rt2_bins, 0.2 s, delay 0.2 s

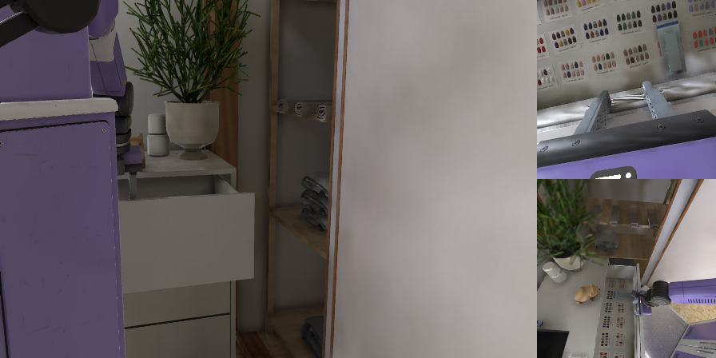R 241 172 187, 18 18 -97, 71 -71 0, 54. Camera -631 -639 494, 88 43 -20, 44 -90 2

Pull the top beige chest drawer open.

0 127 127 128 128 128 128 130
